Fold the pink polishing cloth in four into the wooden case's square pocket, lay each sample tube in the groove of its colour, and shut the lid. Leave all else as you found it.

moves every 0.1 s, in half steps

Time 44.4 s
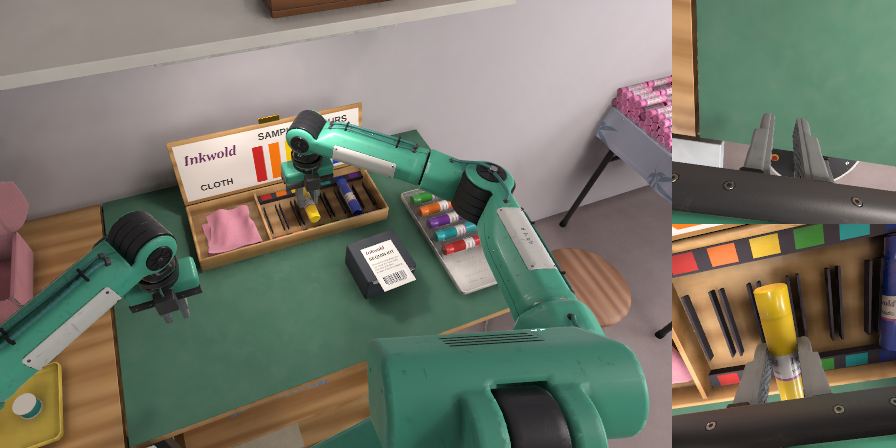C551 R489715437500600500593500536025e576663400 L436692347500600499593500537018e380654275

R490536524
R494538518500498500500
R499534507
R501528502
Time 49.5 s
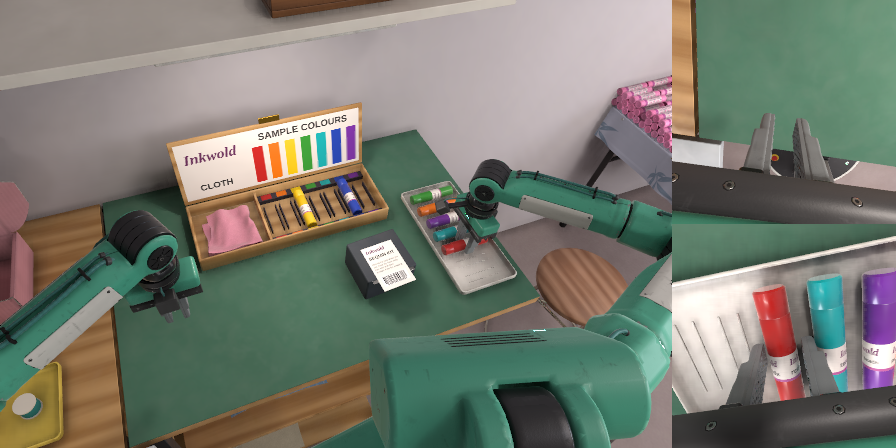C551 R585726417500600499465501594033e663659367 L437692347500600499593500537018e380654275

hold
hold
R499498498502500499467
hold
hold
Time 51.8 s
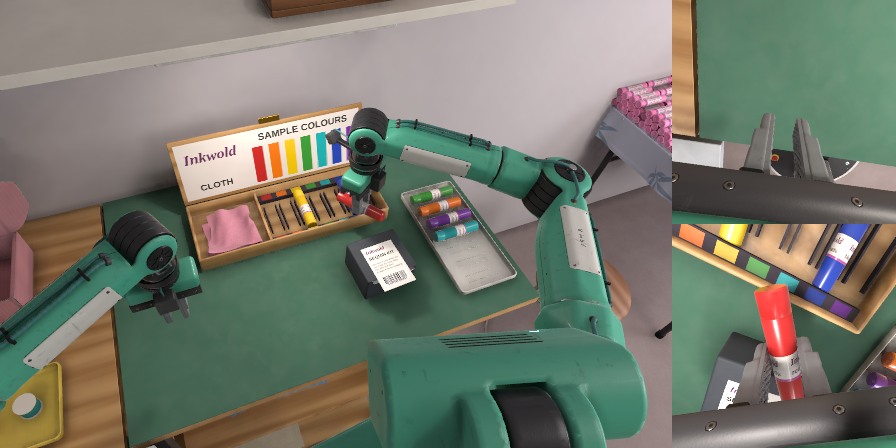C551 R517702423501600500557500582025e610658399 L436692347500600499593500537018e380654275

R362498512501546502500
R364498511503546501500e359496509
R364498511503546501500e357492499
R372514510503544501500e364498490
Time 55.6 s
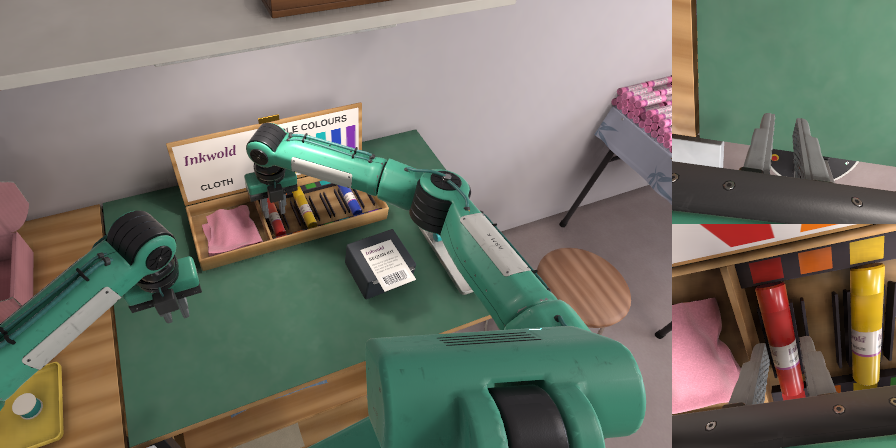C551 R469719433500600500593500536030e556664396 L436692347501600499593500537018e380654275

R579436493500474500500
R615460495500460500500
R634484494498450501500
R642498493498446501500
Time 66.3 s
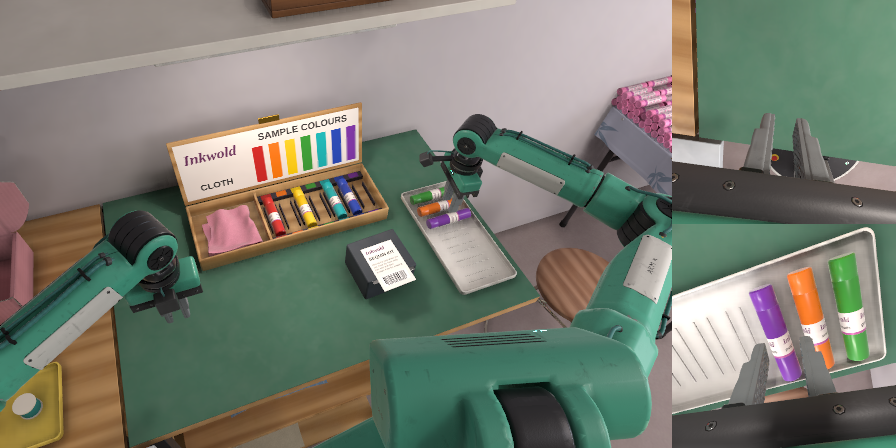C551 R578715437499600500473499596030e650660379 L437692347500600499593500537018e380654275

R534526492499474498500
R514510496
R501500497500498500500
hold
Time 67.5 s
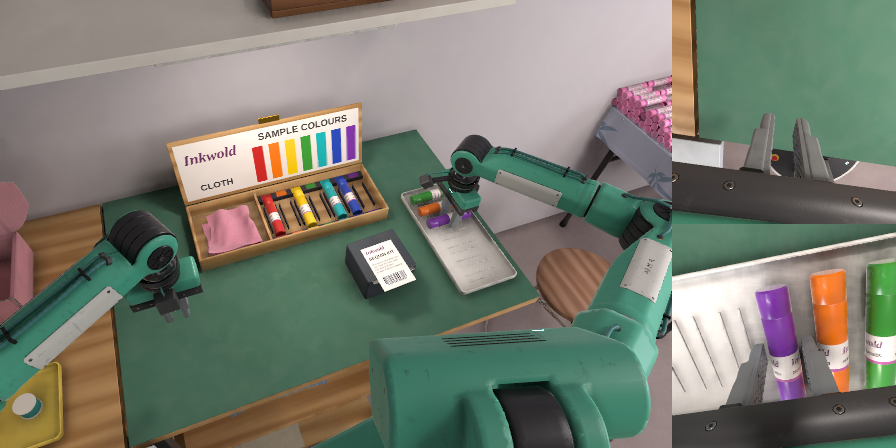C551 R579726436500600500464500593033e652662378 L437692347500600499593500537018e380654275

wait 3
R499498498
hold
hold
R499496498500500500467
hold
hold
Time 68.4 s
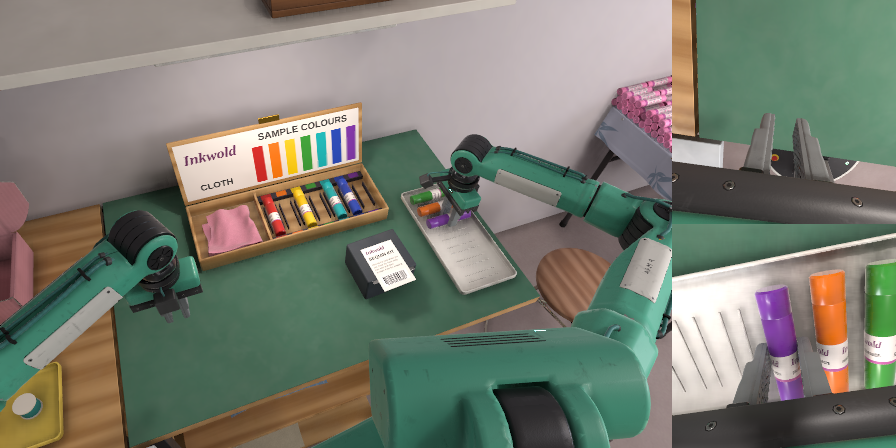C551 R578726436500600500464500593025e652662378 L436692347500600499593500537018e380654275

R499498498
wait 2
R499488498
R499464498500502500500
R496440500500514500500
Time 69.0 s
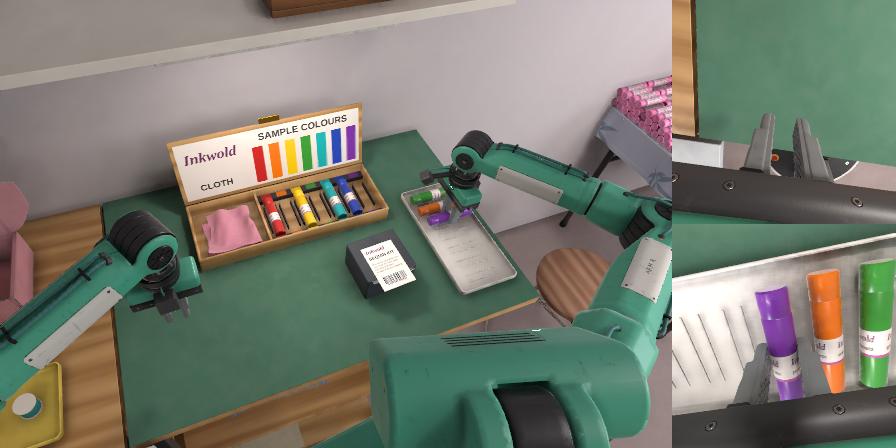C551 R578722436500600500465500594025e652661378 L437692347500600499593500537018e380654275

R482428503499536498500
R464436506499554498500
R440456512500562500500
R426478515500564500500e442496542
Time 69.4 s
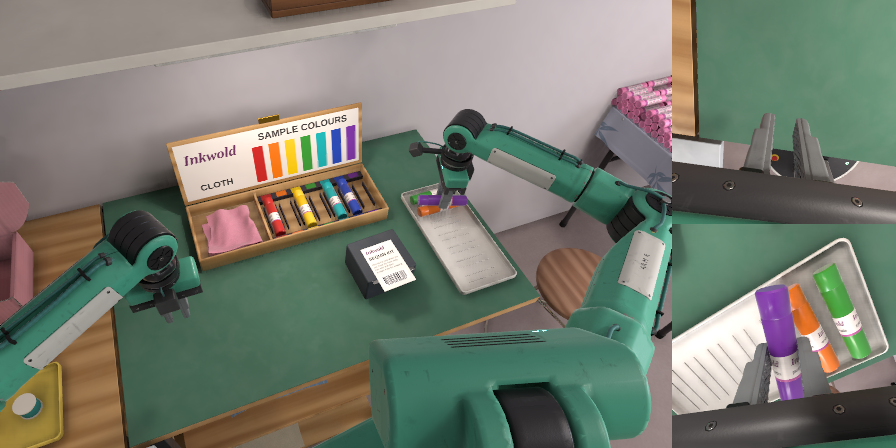C551 R569711438500600500503500600025e647660382 L436692347500600499593500537018e380654275

R419492519502564499500
R419496519502564499500
R419498519500564500500
R421498518500562500500
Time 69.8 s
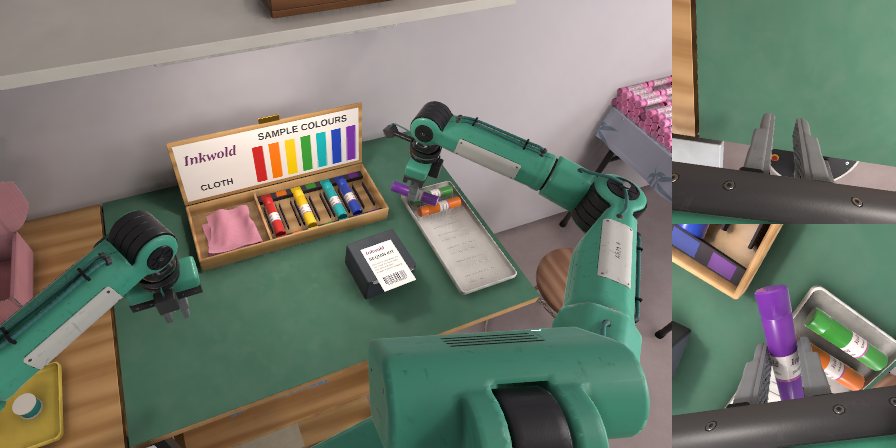C551 R552710443500600500547500588025e633660390 L436692347500600499593500537018e380654275

R419498519500562500500
R419498519502562499500
R421502518502562499500
R424508516502562499500e424504521
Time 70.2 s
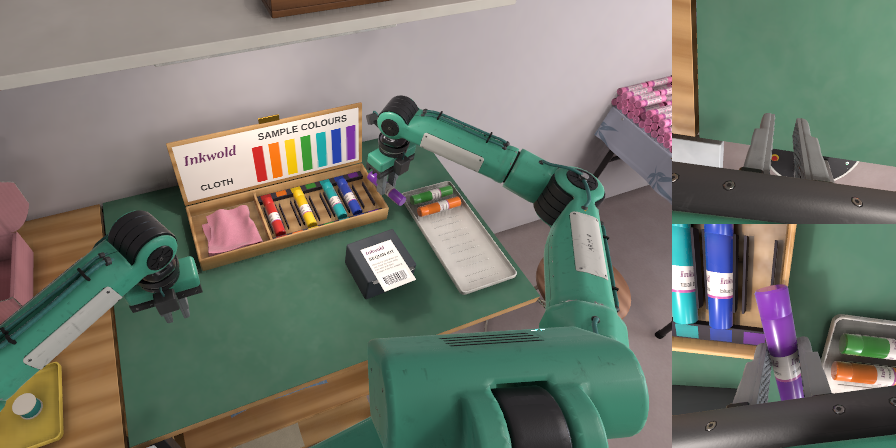C551 R535711447501600500581500559025e617662397 L436692347500600499593500537018e380654275

R433514515500556500500e429506517
R449512513501542502500e443506513
R474508504501522502500e468506507
hold
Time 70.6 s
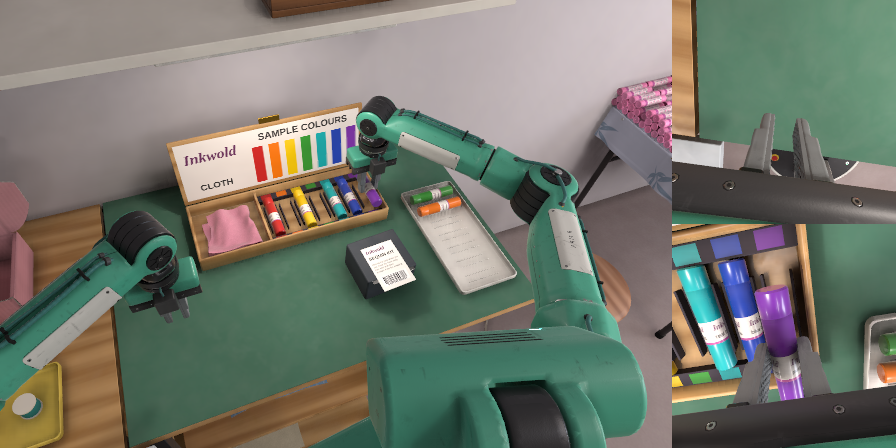C551 R526714449500600500593500536025e606663399 L436692347500600499593500537018e380654275

R501496497
hold
R500502504
R495514519
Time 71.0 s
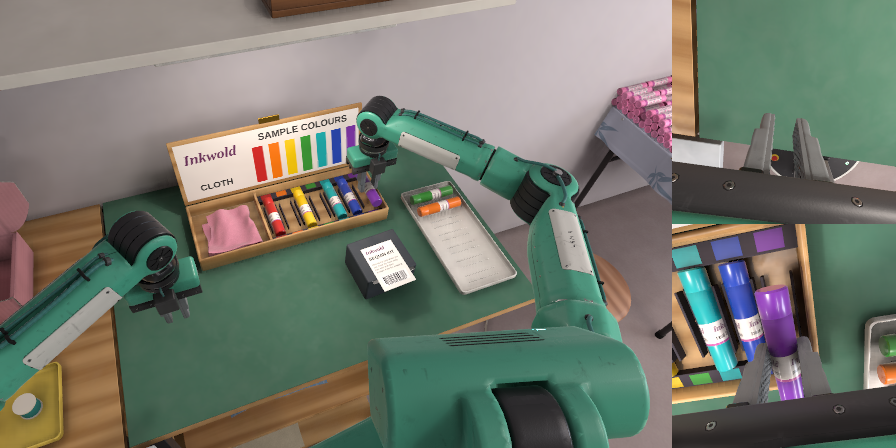C551 R526714450500600500593500537025e606663399 L436692347500600499593500537018e380654275

R492526527
R493536525502500499500
R496538517
R499534507
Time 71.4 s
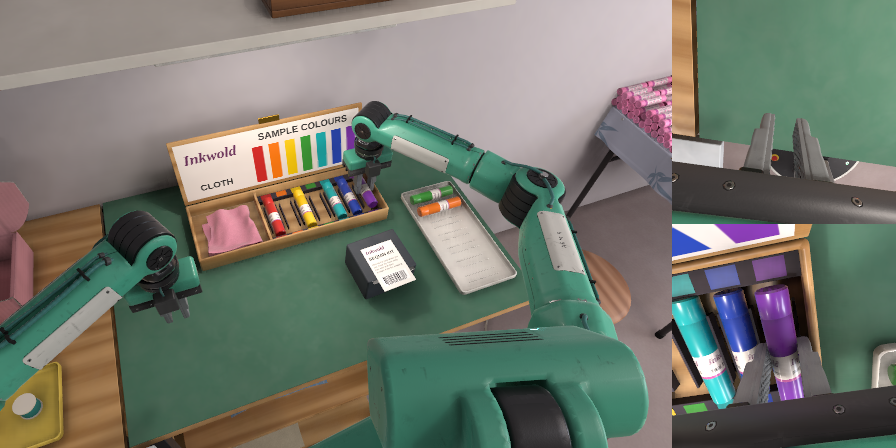C551 R525722455501600500593500537025e601666400 L436692347500600499593500537018e380654275

R501524502
hold
hold
R501498497
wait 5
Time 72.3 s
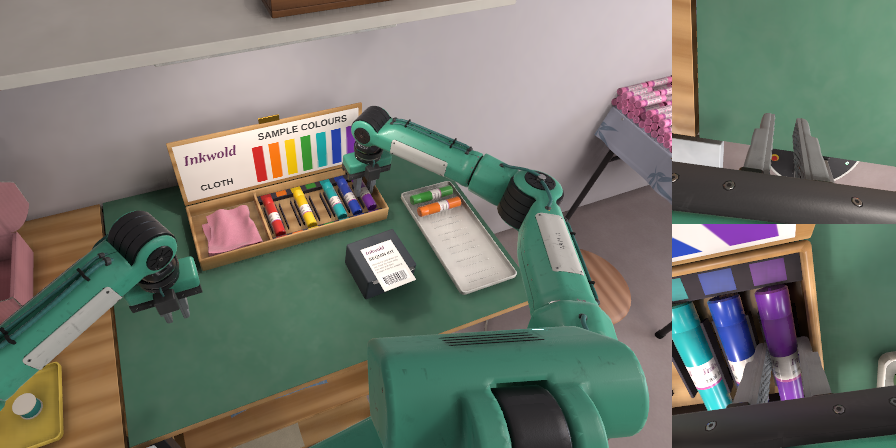C551 R525724455500600500593500537025e601667400 L436692347500600499593500537018e380654275

R504498498500500500510
R504498498500500500505
R501498497
hold
hold
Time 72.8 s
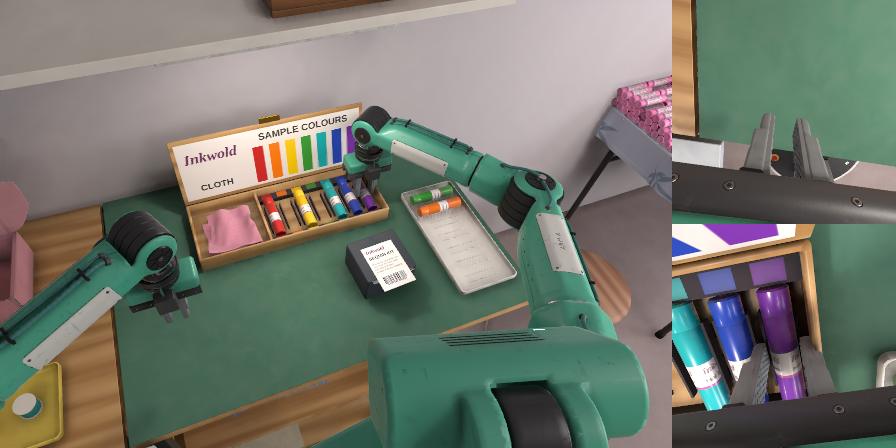C551 R525724455500600500593500537030e601667399 L436692347500600499593500537018e380654275

hold
R501490497
R501466497
R506442498500498500500
R520432496500488500500e515470500
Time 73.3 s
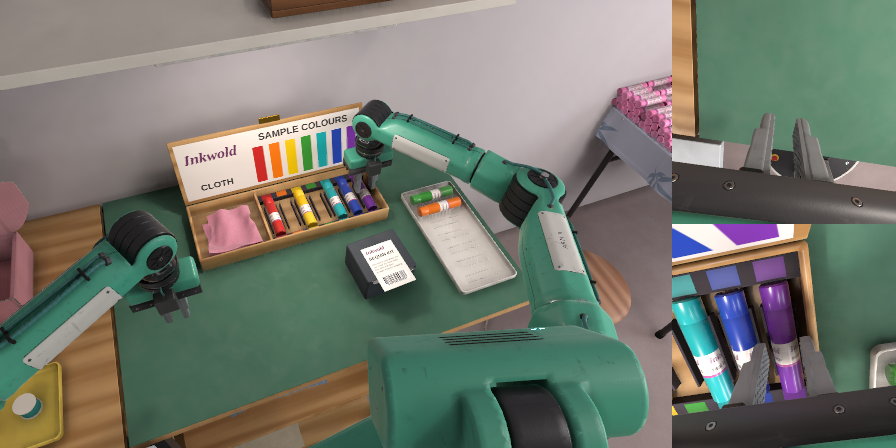C551 R525718455500600500593500537029e601665400 L436692347500600499593500537018e380654275

R541442494500474500500e535472496
R558466489500458500500e551482492
R566488488500446500500e554492490
R568496487500440500500
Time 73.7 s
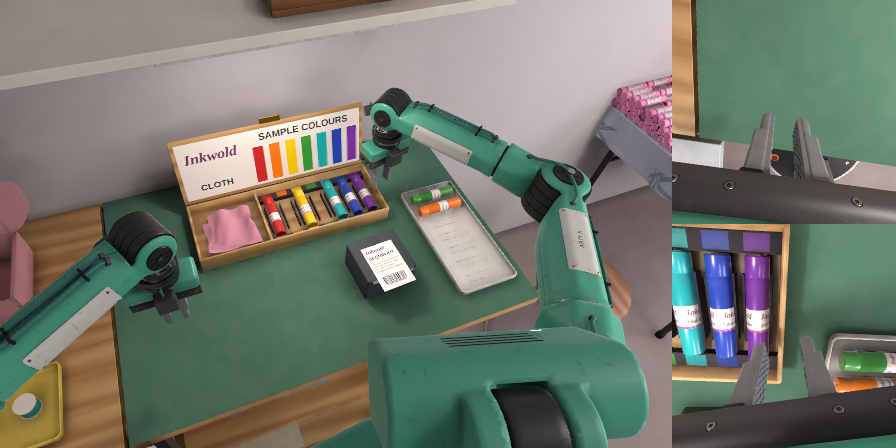C551 R536711453500600501579499561030e612660398 L436692347500600499593500537018e380654275

R568498487500440500500
R568498487498440501500
R568498487498440501500
R568498487500442500500
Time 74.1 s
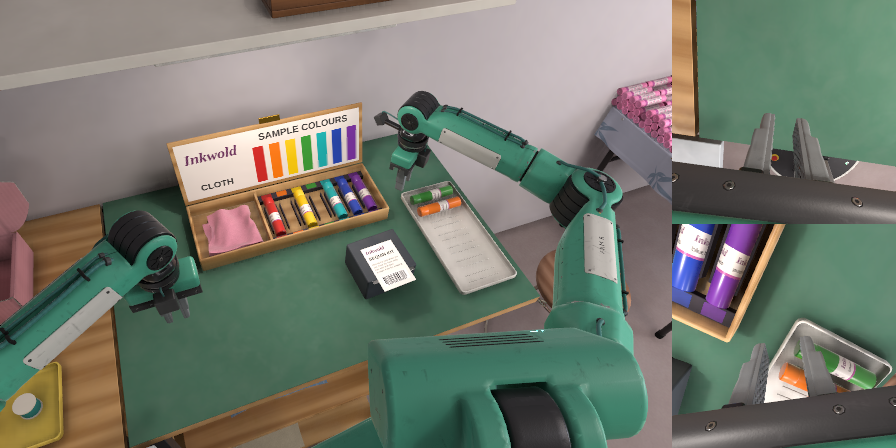C551 R550711451500600500546500589030e625660394 L436692347500600499593500537018e380654275

R568498487500442500500
R568500487500440500500
R568504487500440500500e546496476
R564512488500440500500e546492474
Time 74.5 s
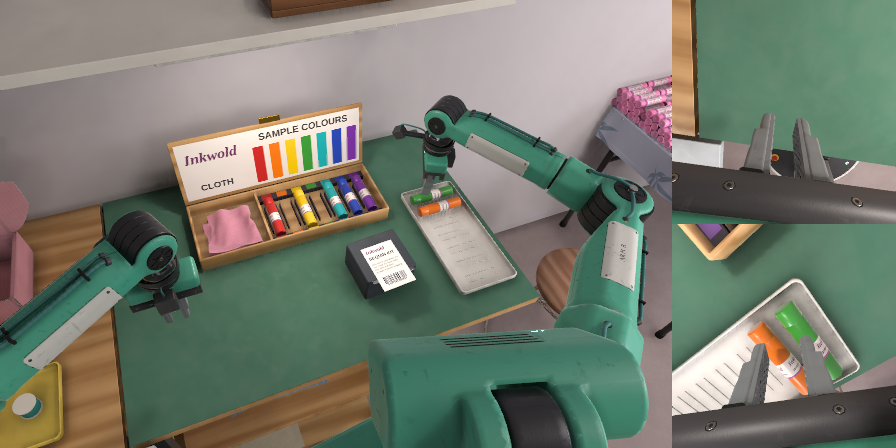C551 R564711449500600500505500600030e637660388 L436692347500600499593500537018e380654275

R560522488500442500500
R552528489500446500500
R539528490500458500500
R519516494500478500500
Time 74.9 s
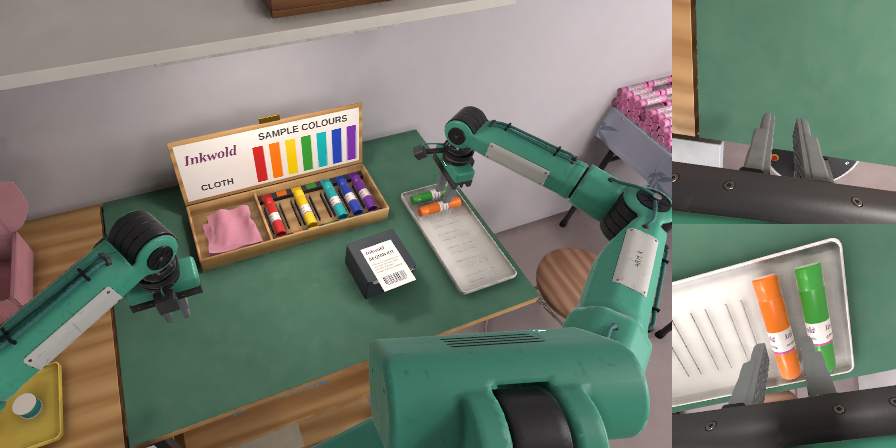C551 R575717447500600500467500595030e645660383 L437692347500600499593500537018e380654275

hold
hold
R499496498500500500500
hold
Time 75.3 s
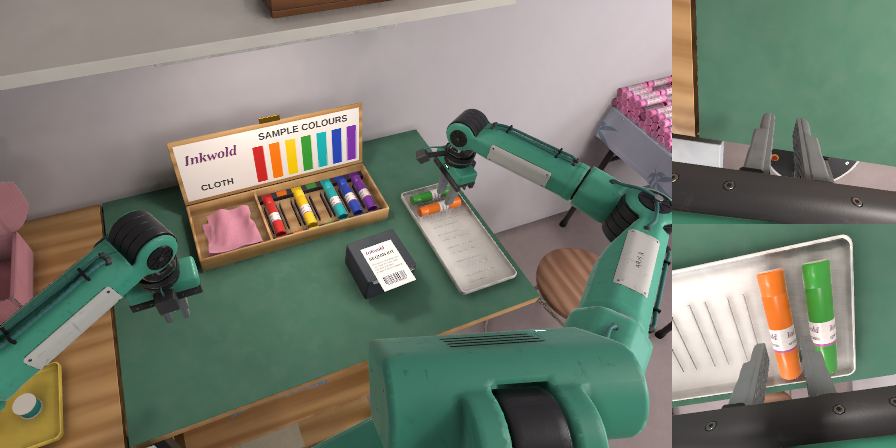C551 R576717447500600500465500594030e645660383 L436692347500600499593500537018e380654275

hold
R493516494502498499503
R485534491
R488542492499498498500
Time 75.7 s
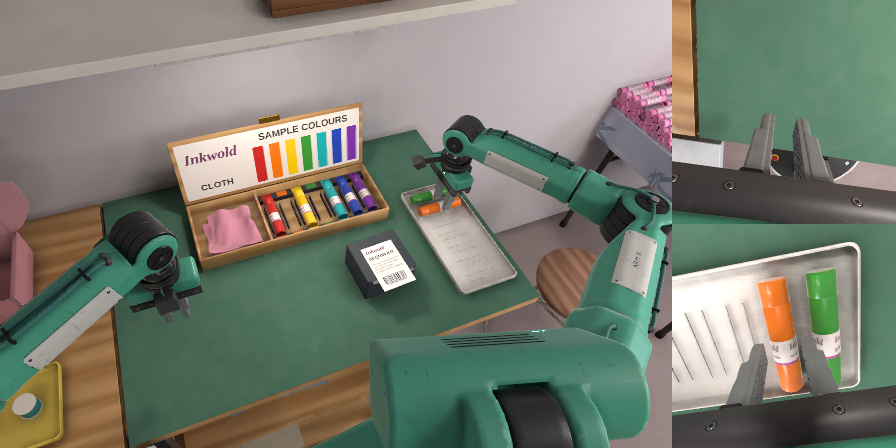C551 R574722446500600500464500593033e645662383 L436692347500600499593500537018e380654275

R494536496
R499520498
R499506498
hold
hold
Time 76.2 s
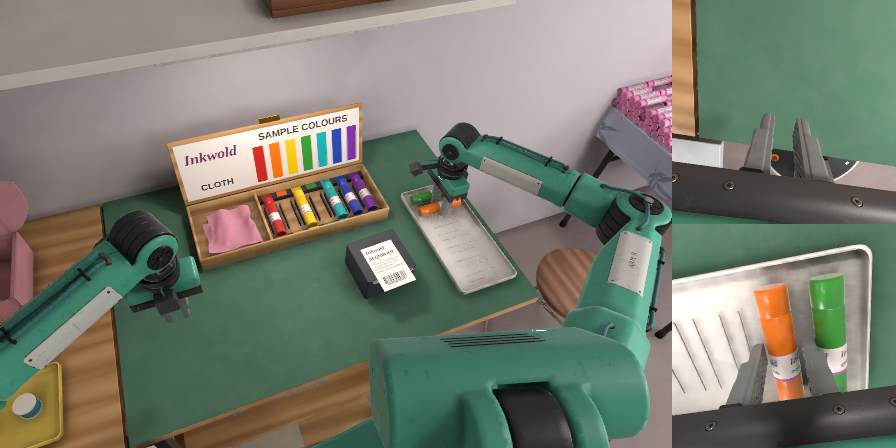C551 R574726446500600500463500593033e644664384 L436692347500600499593500537018e380654275

hold
hold
hold
hold
hold
R499496498500500500467
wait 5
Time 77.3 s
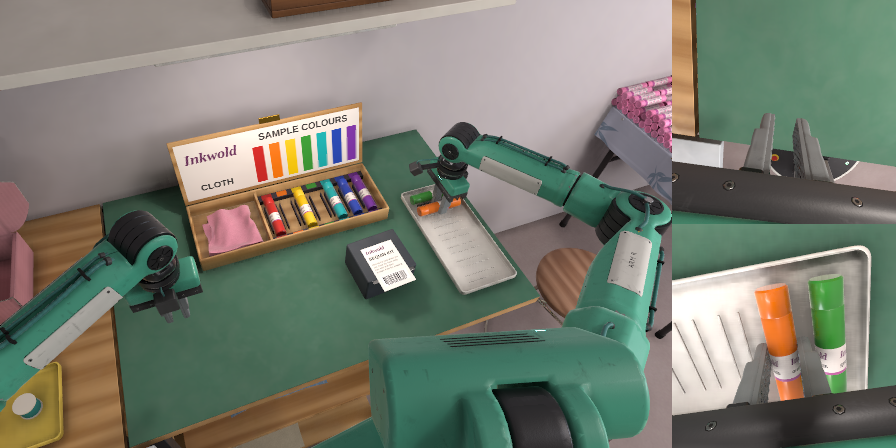C551 R574726446500600500463500593025e643663384 L436692347500600499593500537018e380654275

R498484496
R499460498500502500500
R485436495500514500500
R459420491500534500500
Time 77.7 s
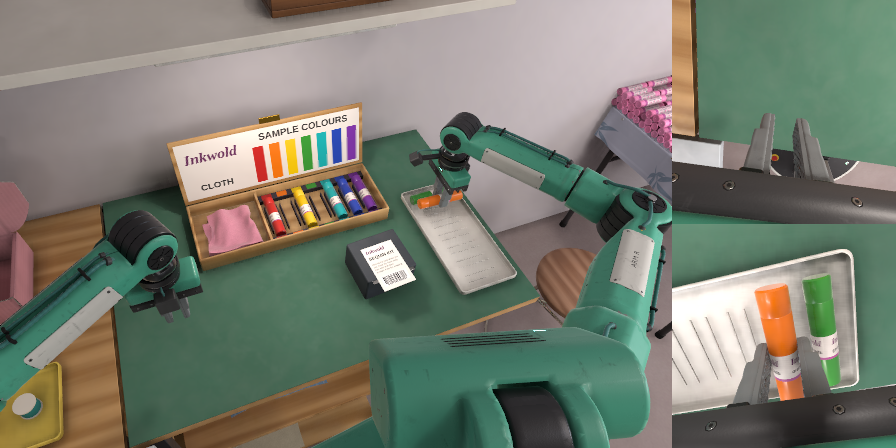C551 R572717445500600500470500595025e643662384 L437692347500600499593500537018e380654275

R425432486502550499500e454484530
R395464483500556500500e429488543
R374488479499558498500
R370496478500558500500
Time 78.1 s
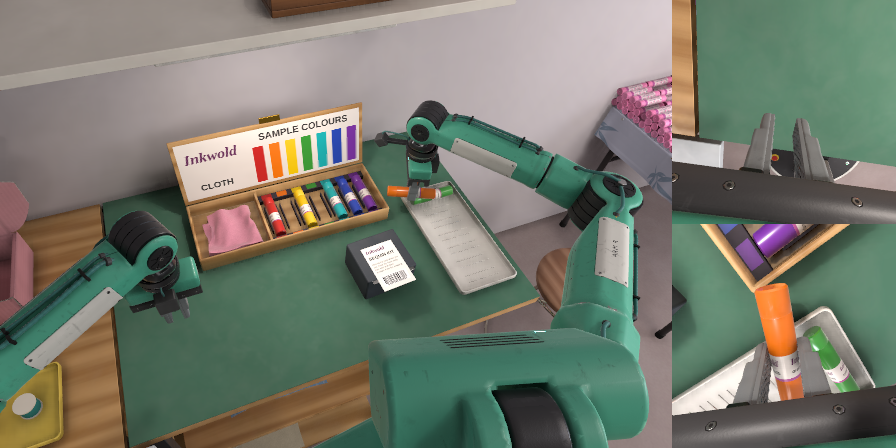C551 R549710442501600500510500599025e631659391 L436692347500600499593500537018e380654275

R372498478500558500500
R373500477500558500500
R372498478500558500500
R372498478501558502500e391500524
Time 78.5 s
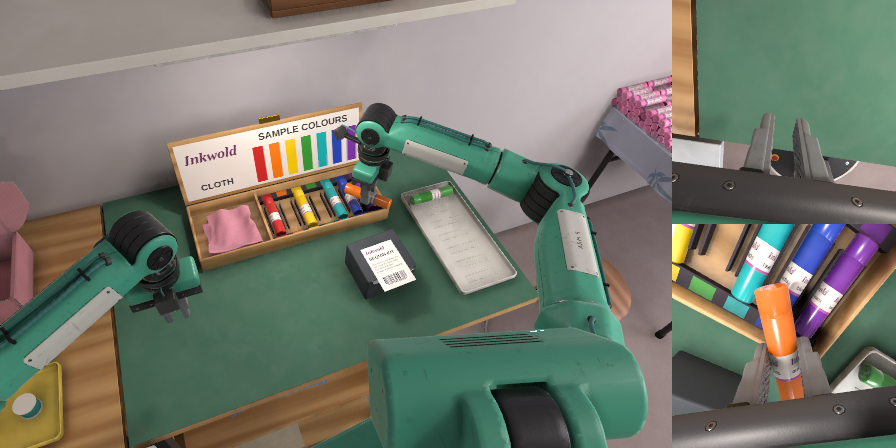C551 R522710438501600499550500587025e610662399 L436692347500600499593500537018e380654275

R371498476501560502500e384502518
R373496477502560499500e381502511
R374500479502558499500e378504503
R377504480502556499500e381502495
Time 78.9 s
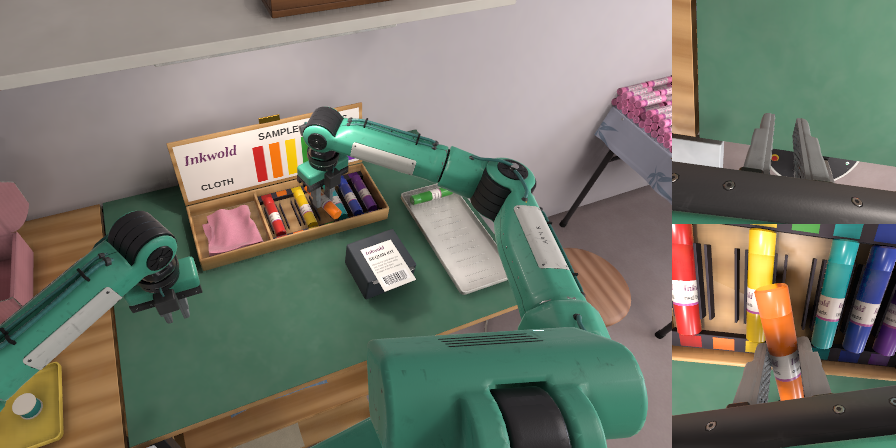C551 R495711434501600499581500558025e586662401 L436692347500600499593500537018e380654275

R395508481501548502500
R420512485501538502500
R453512491501526502500
R481506495
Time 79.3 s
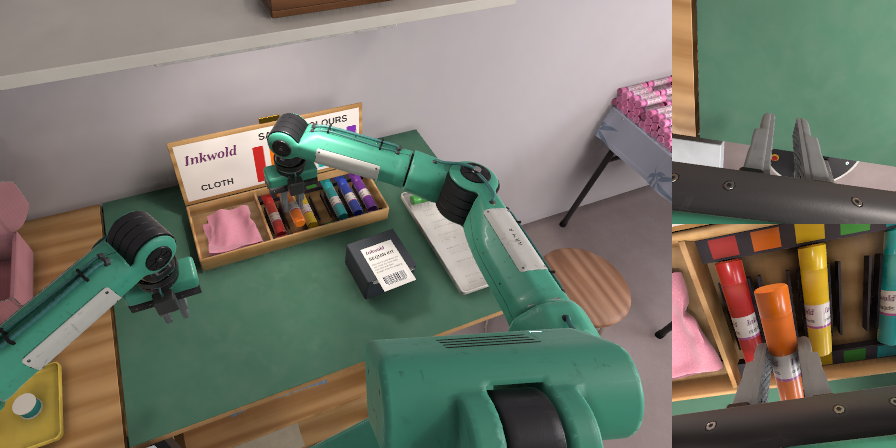C551 R480713431500600499593500536025e569663399 L436692347501600499593500537018e380654275

hold
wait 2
R502498499
hold
R503498501
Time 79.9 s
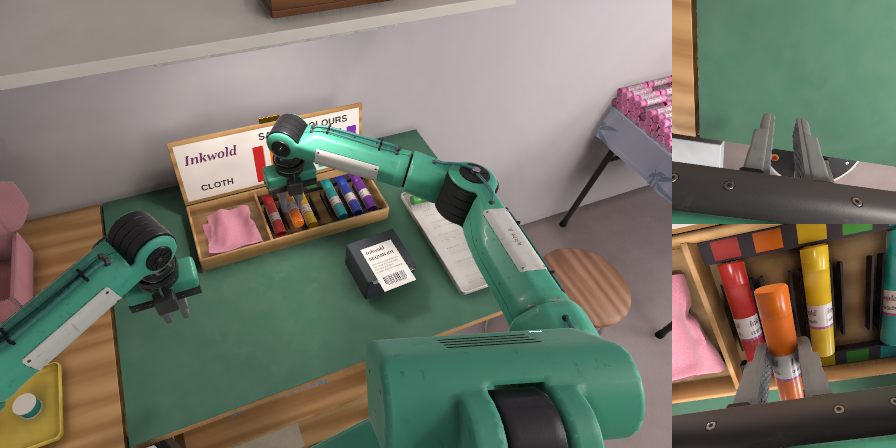C551 R480713431500600499593500537025e568663399 L436692347501600499593500537018e380654275

R504498500
hold
hold
hold
R496512512
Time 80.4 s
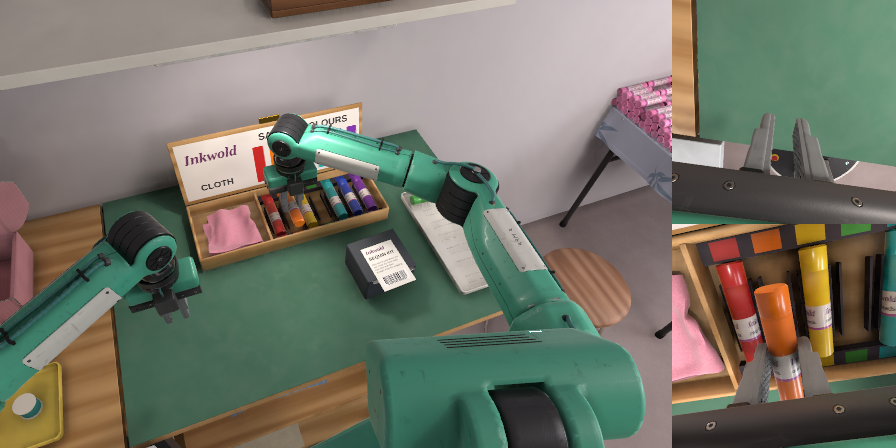C551 R480713431500600499593500537025e569663399 L436692347501600499593500537018e380654275

R493526525502502499500
R492538523
R496540517
R499536507
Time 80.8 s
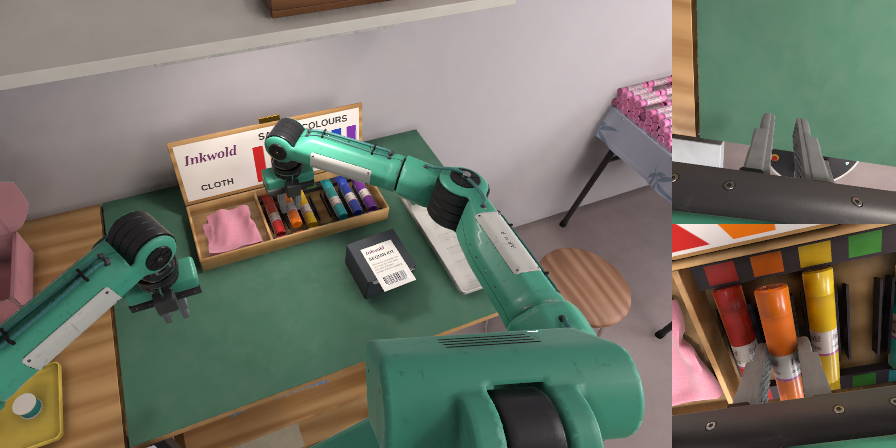C551 R479721436501600500593499536025e564666398 L436692347501600499593500537018e380654275

R501526502
R502514499
hold
hold
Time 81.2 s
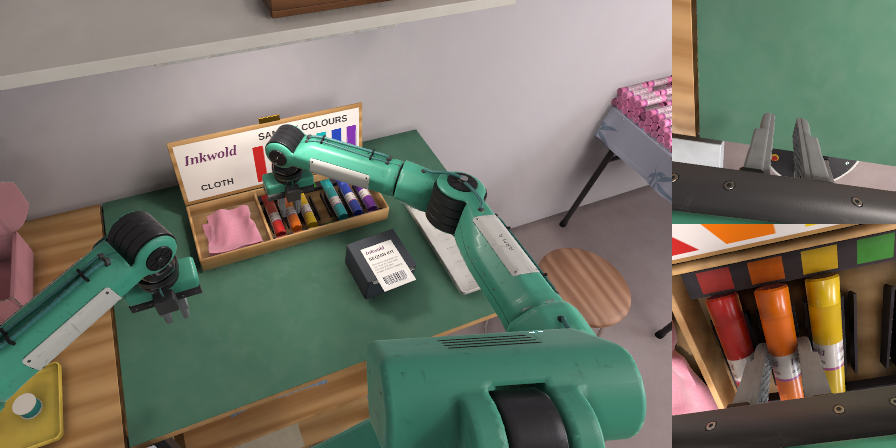C551 R479724436500600500593500536025e564668398 L436692347500600499593500537018e380654275

hold
R502502499500500500510
R502502499500500500505
hold
hold
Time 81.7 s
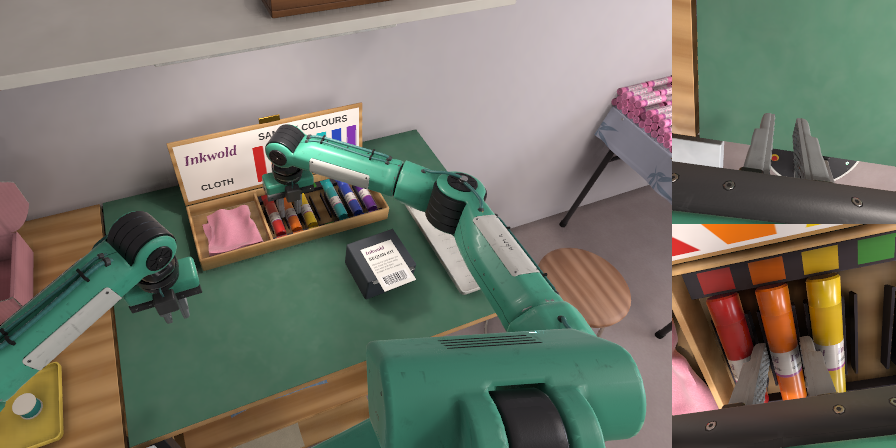C551 R478724436500600500593500536030e564668398 L436692347501600499593500537018e380654275

hold
hold
R504488498
R504462498
R520438502500492500500e514466507
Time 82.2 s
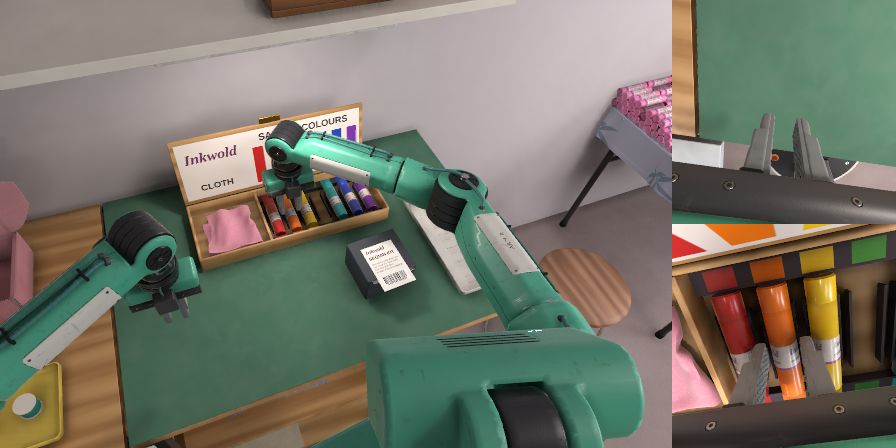C551 R479720436500600500593500536030e564667398 L436692347501600499593500537018e380654275

R551428509500480500500
R588444518500464500500
R614472524498450501500
R628492527498442501500
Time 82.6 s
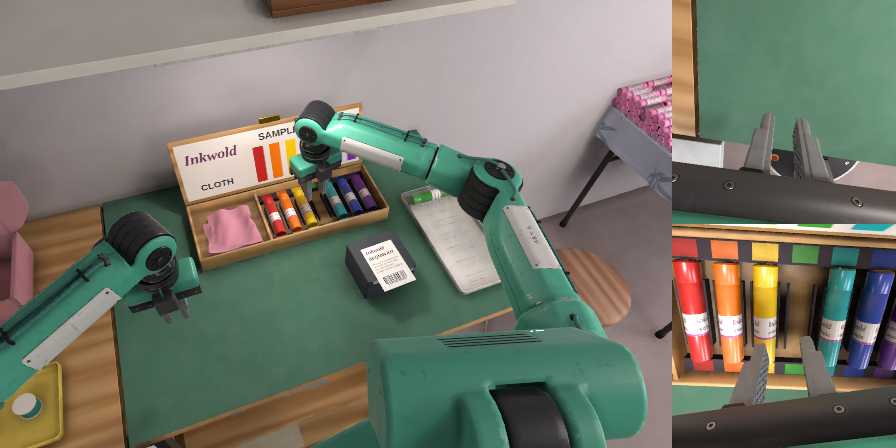C551 R498711441500600500579500561030e579662401 L436692347501600499593500537018e380654275

R633498527500438500500e609498502
R629498524500438500500e606494495
R629498524500438500500e602492490
R630500526500438500500
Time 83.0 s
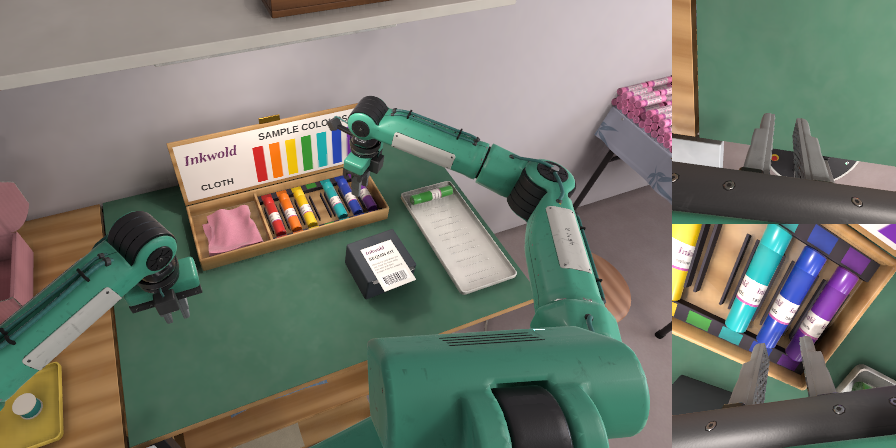C551 R525711446500600501545499589030e604661400 L436692347501600499593500537018e380654274

R628498527500438500500
R630498526500438500500
R629498524499438498500
R627502525499438498500e576490470
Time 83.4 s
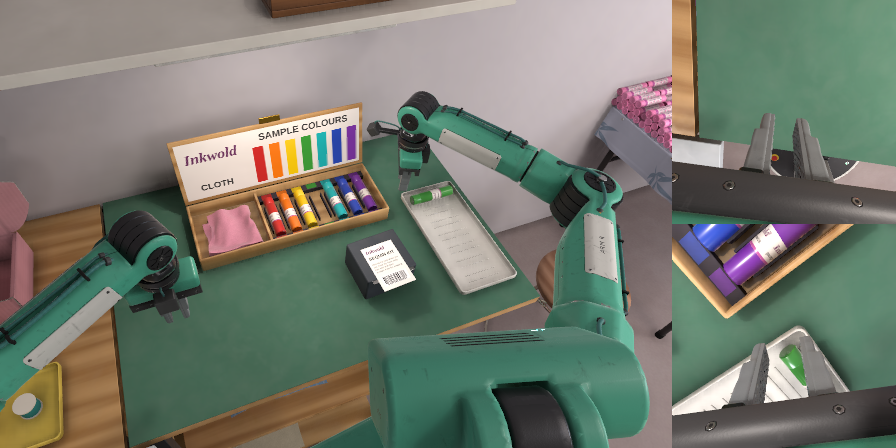C551 R551711452500600500501500600030e623660394 L436692347500600499593500537018e380654275

R623512525500440500500
R607522523500446500500
R575534514500458500500
R544528508500472500500
